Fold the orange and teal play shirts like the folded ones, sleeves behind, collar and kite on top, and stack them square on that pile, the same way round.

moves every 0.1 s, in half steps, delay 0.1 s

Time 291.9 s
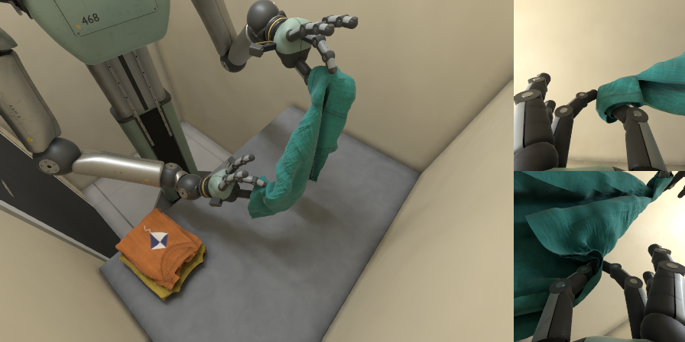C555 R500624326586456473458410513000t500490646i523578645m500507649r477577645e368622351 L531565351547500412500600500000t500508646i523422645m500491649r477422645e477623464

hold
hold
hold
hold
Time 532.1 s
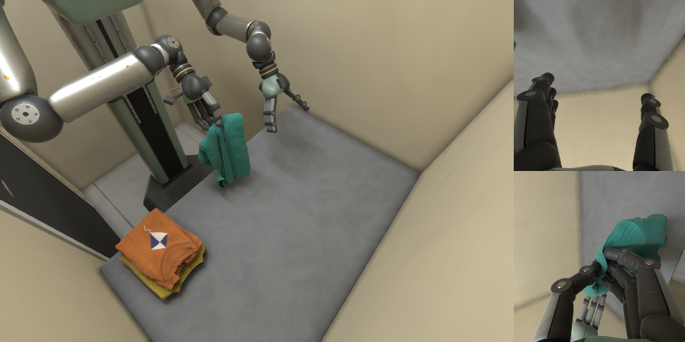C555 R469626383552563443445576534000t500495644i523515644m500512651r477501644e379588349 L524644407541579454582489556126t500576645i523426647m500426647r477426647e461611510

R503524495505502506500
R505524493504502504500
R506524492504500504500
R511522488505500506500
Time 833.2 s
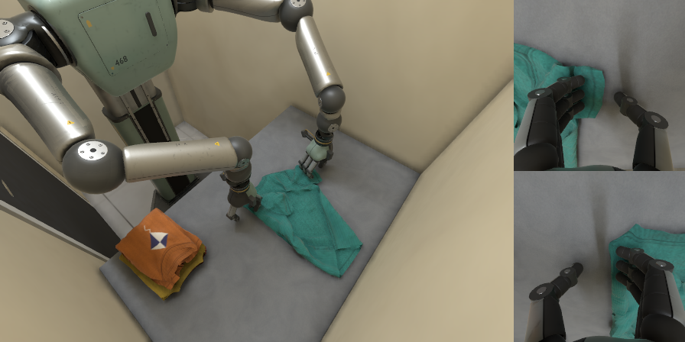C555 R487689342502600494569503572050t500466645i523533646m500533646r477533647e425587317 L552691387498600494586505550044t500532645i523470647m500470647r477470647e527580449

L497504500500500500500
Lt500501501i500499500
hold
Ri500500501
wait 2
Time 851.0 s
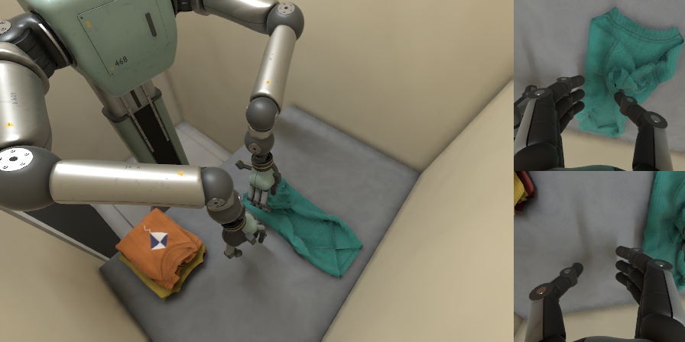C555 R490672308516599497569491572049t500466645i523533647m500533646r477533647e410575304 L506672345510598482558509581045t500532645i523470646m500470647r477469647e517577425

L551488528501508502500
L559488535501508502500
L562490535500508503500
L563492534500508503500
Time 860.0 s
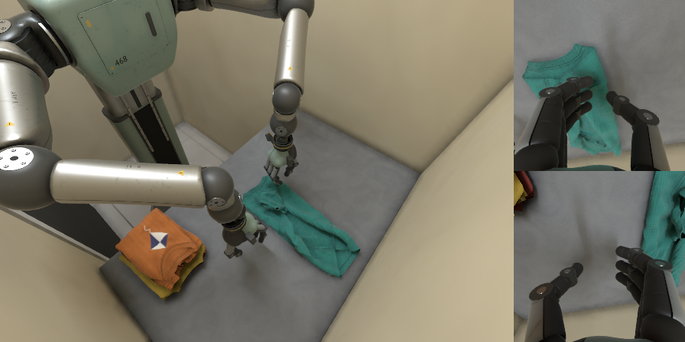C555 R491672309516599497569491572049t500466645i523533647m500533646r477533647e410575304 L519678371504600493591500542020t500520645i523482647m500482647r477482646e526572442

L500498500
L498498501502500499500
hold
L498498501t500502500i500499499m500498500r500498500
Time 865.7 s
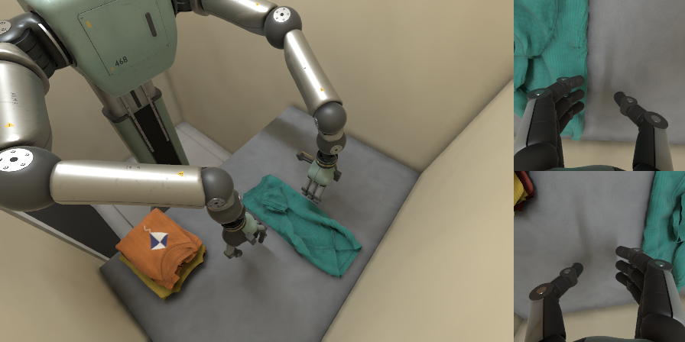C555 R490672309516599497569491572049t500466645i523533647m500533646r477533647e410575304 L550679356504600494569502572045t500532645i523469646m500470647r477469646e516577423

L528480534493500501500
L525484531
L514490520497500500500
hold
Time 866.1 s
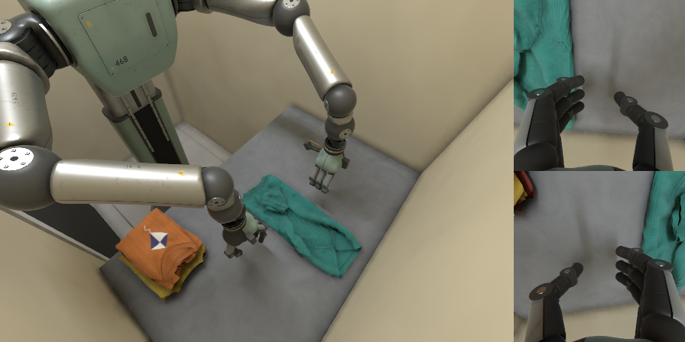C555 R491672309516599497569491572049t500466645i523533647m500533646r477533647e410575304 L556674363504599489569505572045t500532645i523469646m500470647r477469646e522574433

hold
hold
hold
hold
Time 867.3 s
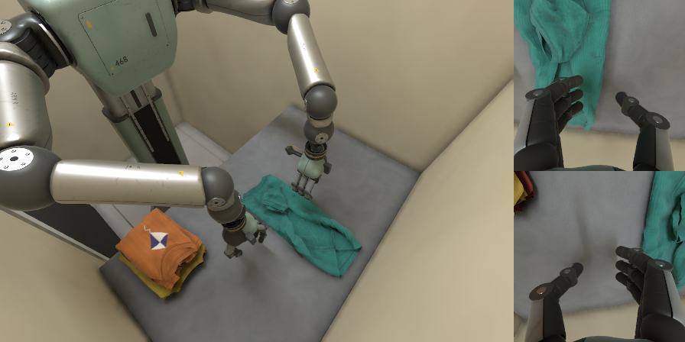C555 R491672309516599497569491572049t500466645i523533647m500533646r477533647e410575304 L538671354505599488568506573049t500534645i523468646m500467647r477467646e521573431

L439486470
L442488473
L447488476500498500500e483496473
L458490480497498500500e488492479
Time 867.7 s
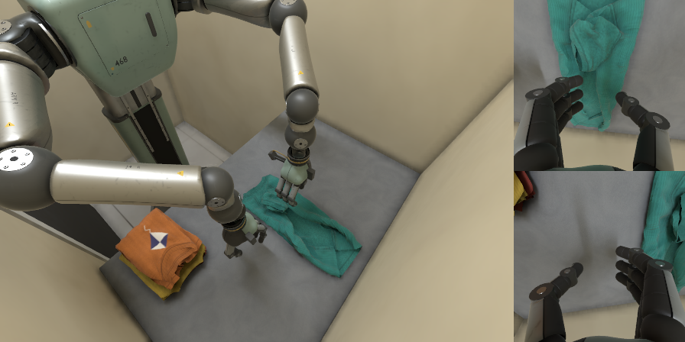C555 R490672309516599497569491572049t500466645i523533647m500533646r477533647e410575304 L526668347504599488567506574049t500534645i523467646m500467647r477467646e519572427

L476492489e493496488
hold
hold
hold
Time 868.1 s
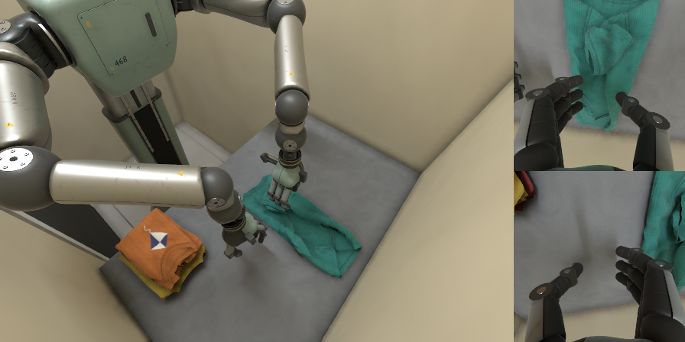C555 R490672308516599497569491572049t500466645i523533647m500533646r477533647e410575304 L521667345504599487567507574049t500534645i523467646m500467647r477467646e518571425

hold
hold
L498498501
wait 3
B503500500
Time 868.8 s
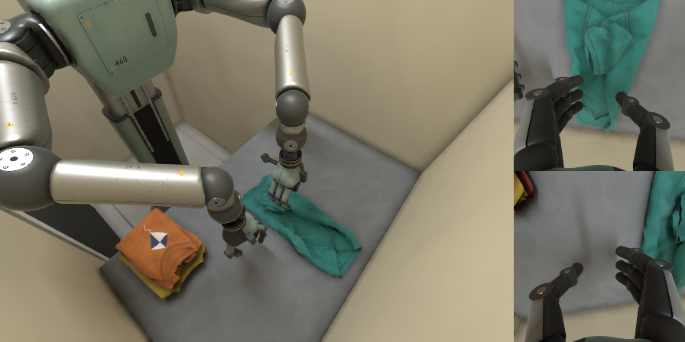C555 R490672309516599497569491572049t500466645i523533647m500533646r477533647e410575304 L522667344504599487567507574049t500534645i523467646m500467647r477467646e518571425

B509502499
L500500500 B518504498
B528506498
B537507497
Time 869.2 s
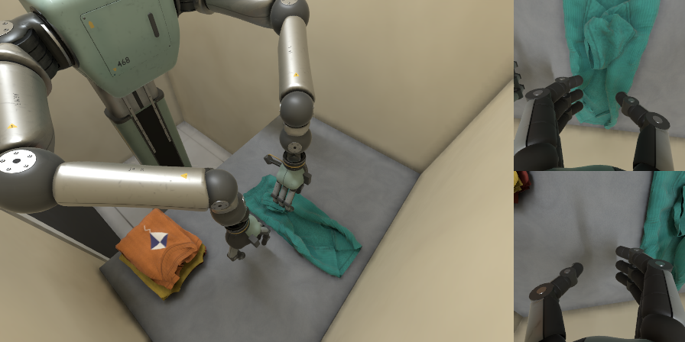C555 R494672306516599497569491572049t500466645i523533647m500533646r477533647e413575302 L525667342505599486567507574049t500534645i523467646m500467647r477467646e521571422

B542508496
B545509496
B546510496
B545510496
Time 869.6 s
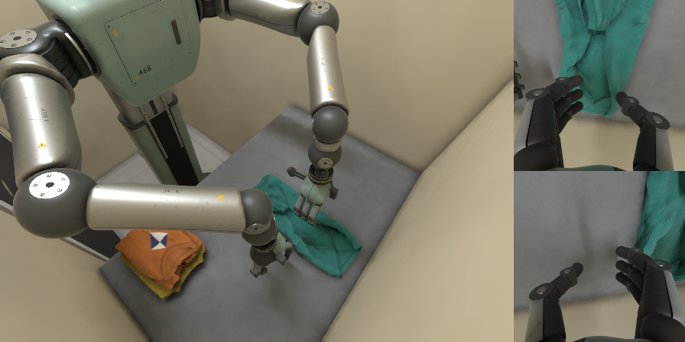C555 R512672294516599497570491571049t500466645i523533647m500533646r477533647e431575291 L544667329504599487568507573049t500534645i523467646m500467647r477467646e541571409

B542509497
B536507497
B529505498
B520504498
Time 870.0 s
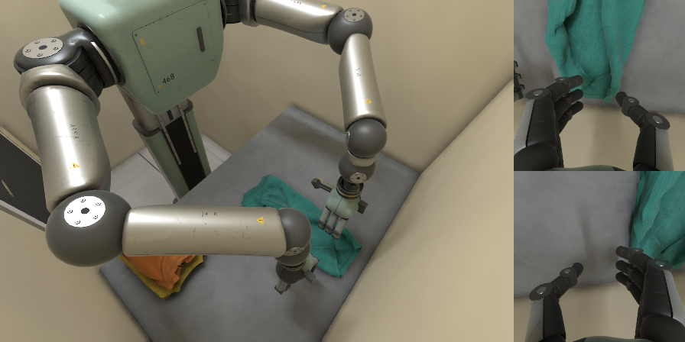C555 R524673286515599497570491570049t500466645i523533647m500533646r477533647e442575284 L556667321504599487569507572049t500534645i523467646m500467647r477467646e553571402

B511503499
hold
hold
hold
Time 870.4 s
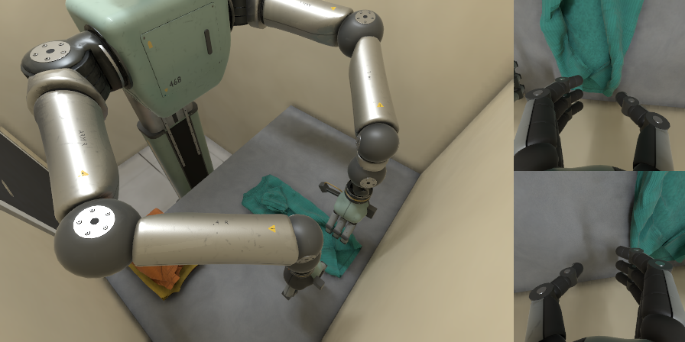C555 R527672284516599497571491570049t500466645i523533647m500533646r477533647e446575281 L559667319504599486569507572049t500534645i523467646m500467647r477467646e558571399

hold
hold
hold
hold
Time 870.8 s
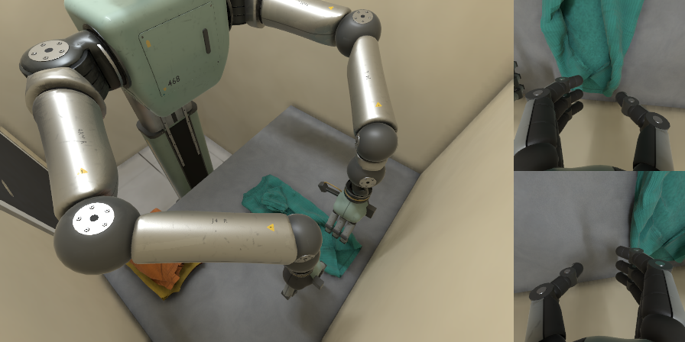C555 R527672284516599497571491570049t500466645i523533647m500533646r477533647e447575281 L559667319504599486569507572049t500534645i523467646m500467647r477467646e557571399

hold
hold
hold
R498504501 L498504501
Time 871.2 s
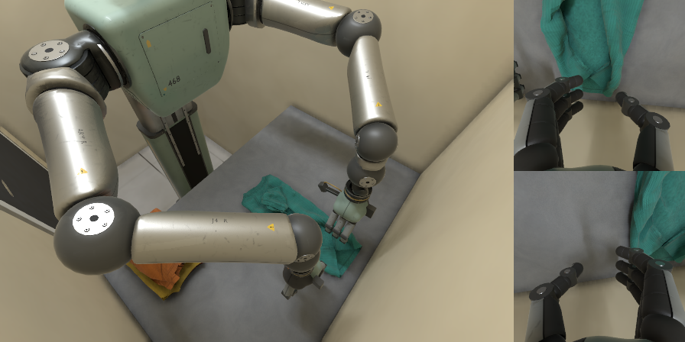C555 R527672284516599497571491570049t500466645i523533647m500533646r477533647e447575281 L559667319504599486569507572049t500534645i523467646m500467647r477467646e558571399

R498516501e505520503 L498518501e496520495
R500532503e505538503 L500532503e496538495
R500542503e505544503 L500540503e496544495
R498538501e505542503 L498538501e499542496
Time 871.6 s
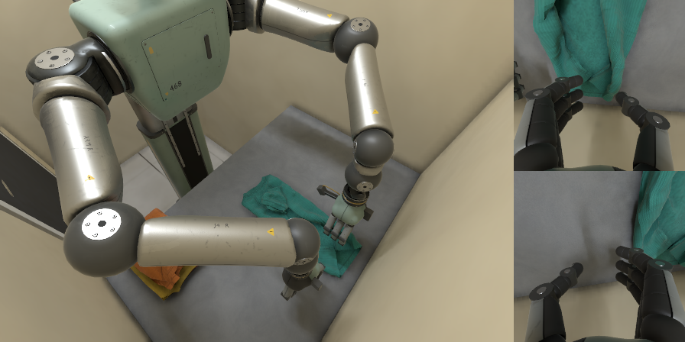C555 R527678284516599497571491570049t500466645i523533647m500533646r477533647e447580281 L559672319504599486569507572049t500534645i523467646m500467647r477467646e557575399

R498528501e504536502 L497530503e497538497
R500512503 L500512503
hold
R497498503
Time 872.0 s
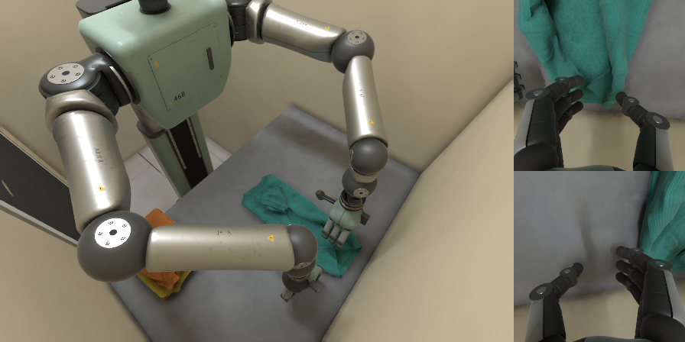C555 R528683284516599497571491570049t500466645i523533647m500533646r477533647e447586281 L559678319504599486569507572049t500534645i523467646m500467647r477467646e558582399

L497500503
hold
Lt500499500i500501500m500502500r500501500
L493504492503500500500m500501500
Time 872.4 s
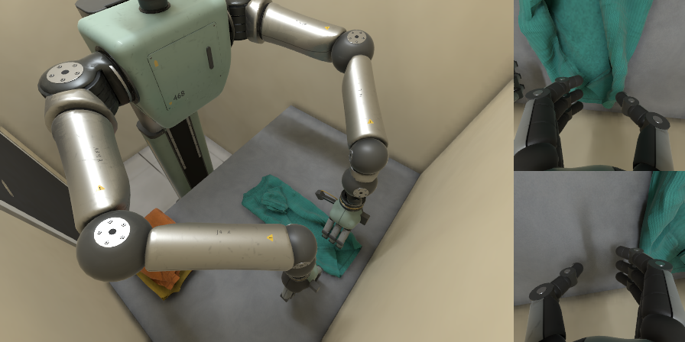C555 R527683284516599497571491570049t500466645i523533647m500533646r477533647e447586281 L559678319504599486569507572049t500534645i523467646m500467647r477467646e557582399

L489512481t500494499i500503500m500504499r500503500
L486520475504500499500t500498500i500502500m500501500r500502500
R498498501 L486524475507500499500t500495500i500502500m500503500r500502500
L489528481t500501500i500500501m500499500r500500501
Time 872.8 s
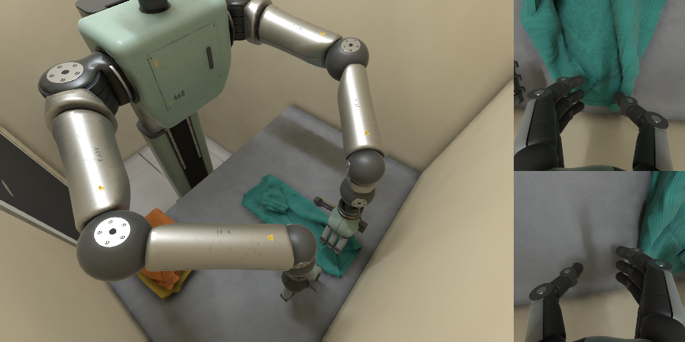C555 R527683284516599497571491570049t500466645i523533647m500533646r477533647e447586281 L557681314504599490569505572044t500531644i523470646m500470646r477469646e553584393

L495532488i500500501
L498532494502500499500i500499500m500499500
L499530498i500500499
L498518501
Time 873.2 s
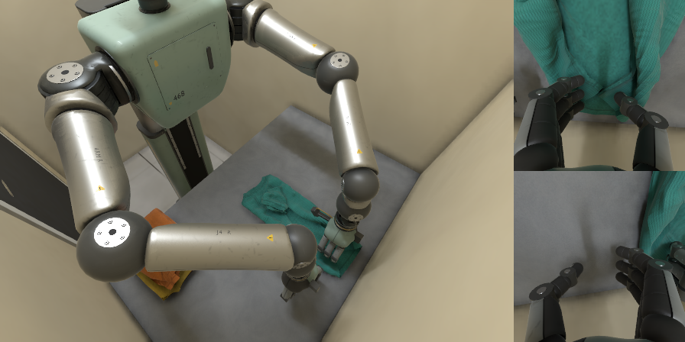C555 R527683284516599497571491570049t500466645i523533647m500533646r477533647e447586281 L556688311504600492569503572045t500532644i523469647m500469646r477469647e547588386

Lr500500499
hold
hold
L502498499
L505498496
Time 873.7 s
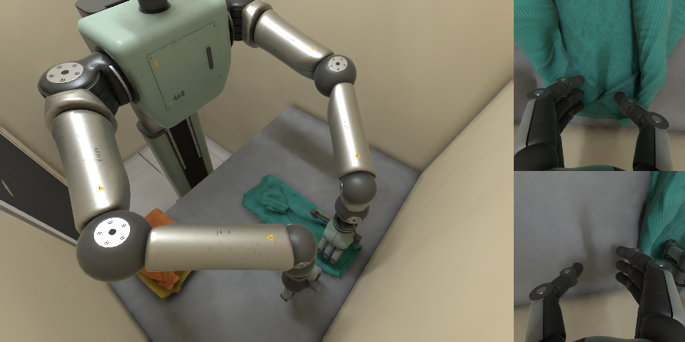C555 R527683284516599497571491570049t500466645i523533647m500533646r477533647e447586281 L556690311505600492569503572045t500532644i523470646m500469646r477469646e546590386

L506498495499500498500
L507498496
L507498496499500498500
L509498495499500498500
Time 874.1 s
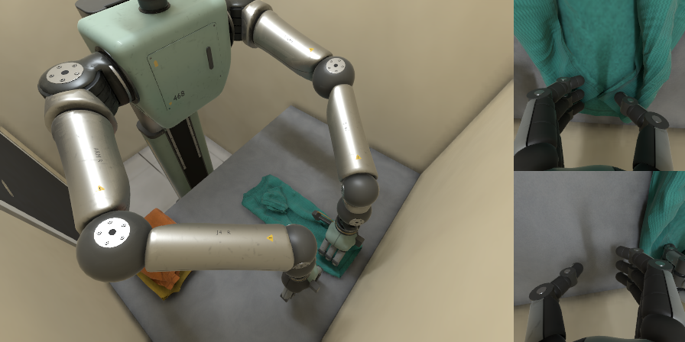C555 R527683284516599497571491570049t500466645i523533647m500533646r477533647e447586281 L558690310505600492569503572045t500532644i523470646m500469646r477469646e545590384

L509498495497500497500
L508498493
L509496495
L509496495499502498500
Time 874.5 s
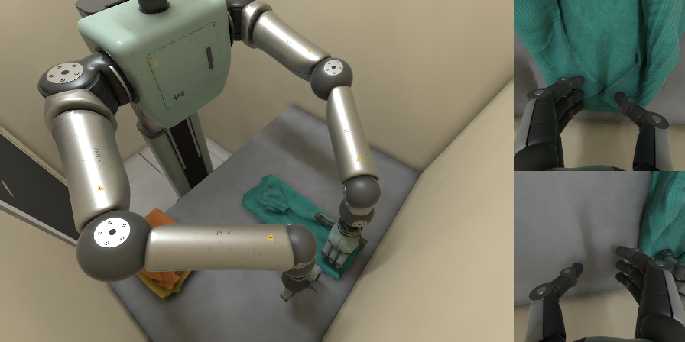C555 R527683284516599497571491570049t500466645i523533647m500533646r477533647e447586281 L560690308507599490569502572045t500532644i523470646m500469646r477469646e543590383

L509498495
L508498493499500498500
L506498495
L507496496497500500500
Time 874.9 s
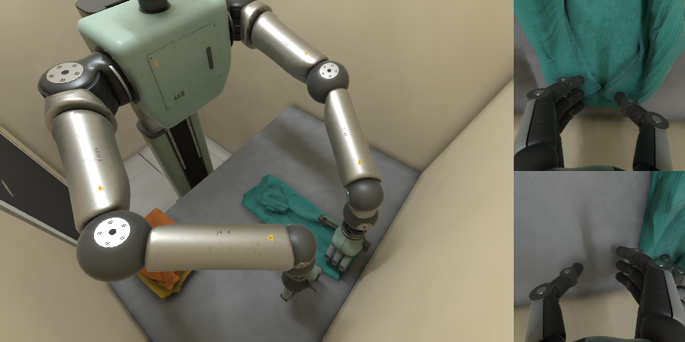C555 R527683284516599497571491570049t500466645i523533647m500533646r477533647e447586281 L562690305507599490570502572045t500532644i523470646m500469646r477469646e541591381

L507498496496500498500
L506498498
hold
L500496503
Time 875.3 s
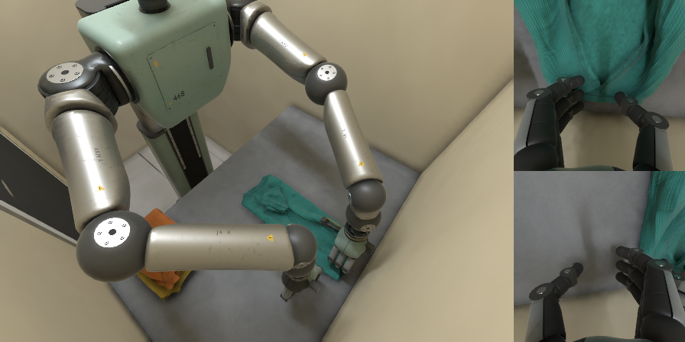C555 R527683284516599497571491570049t500466645i523533647m500533646r477533647e447586281 L564690304508599488569503572045t500532644i523470646m500469646r477469646e540591380

hold
hold
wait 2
L498498507
hold
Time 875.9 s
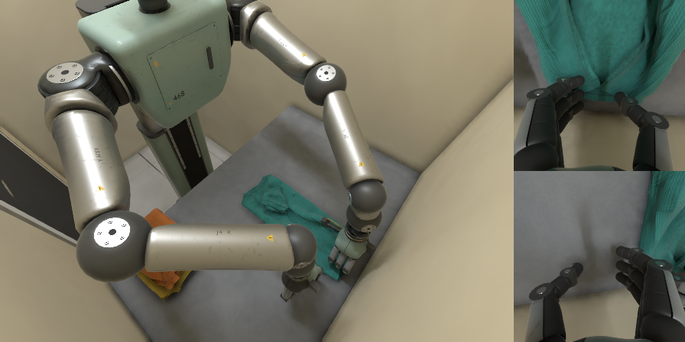C555 R527683284516599497571491570049t500466645i523533647m500533646r477533647e447586281 L564690304508599488569503572045t500532644i523470646m500469646r477469646e539591380

hold
hold
hold
L498484507499500498500
L498470510496500498500
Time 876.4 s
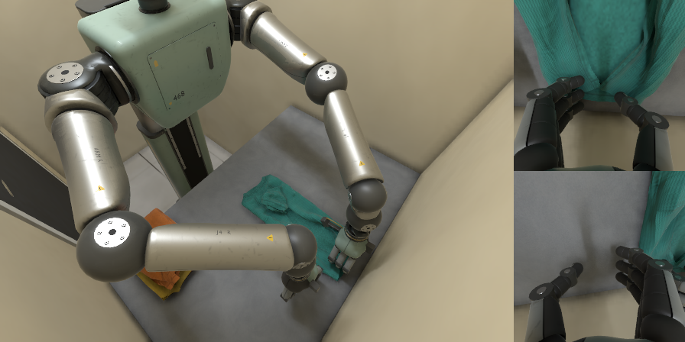C555 R527683284516599497571491570049t500466645i523533647m500533646r477533647e447586281 L564689304508599488569503572045t500532644i523469646m500469646r477469646e540591380

L500466513494498500500
L503472516496498501500
L506476519
L509482526500500503500
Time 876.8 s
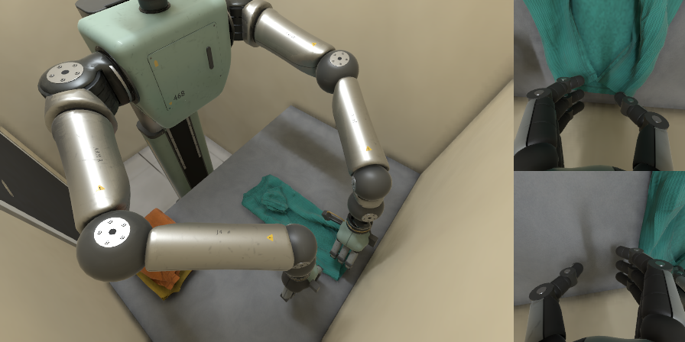C555 R527683284516599497571491570049t500466645i523533647m500533646r477533647e447586281 L565683306509598485569505572045t500532644i523469646m500469646r477469646e547587386

L512484535501500504500
L514486541501502504500
L516490547501502504500e528486529
L519492550503500503500e523486533
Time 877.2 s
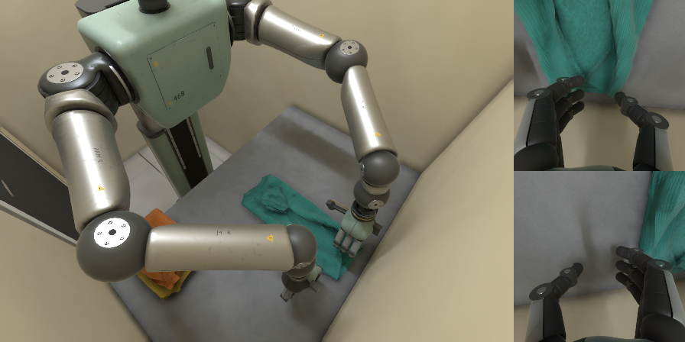C555 R527683284516599497571491570049t500466645i523533647m500533646r477533647e447586281 L568680313506599486569506572045t500532644i523469646m500469646r477469646e553585392

L518494548503500503500e522494531
L515496542
L509498526
hold
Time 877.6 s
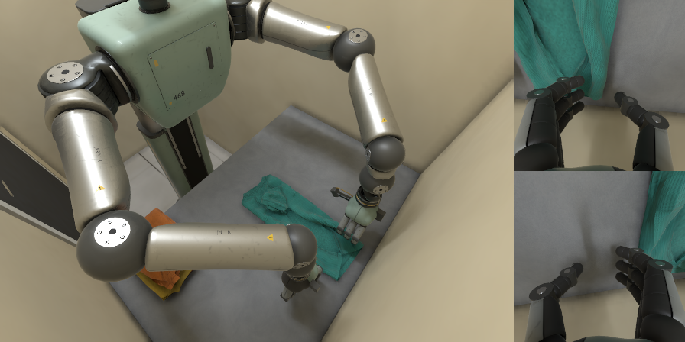C555 R527683284516599497571491570049t500466645i523533647m500533646r477533647e447586281 L571679322505599487569506572045t500532644i523469646m500469646r477469646e559582401

hold
hold
hold
hold
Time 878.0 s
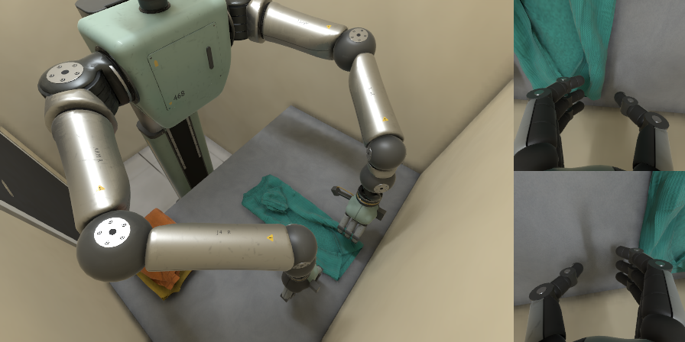C555 R527683284516599497571491570049t500466645i523533647m500533646r477533647e447586281 L572679323504599487569506572045t500532644i523469646m500469646r477469646e559582402

L498498501
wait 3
R512492508t500503500i500496500m500497500r500496500 L502502499501500502500t500497500i500503500m500503500r500503500
R527488513500498500500t500505500i500494500m500495500r500495500 L503504497t500496500i500504500m500505500r500504500
R538488517r500495500 L507506496501500502500r500504500
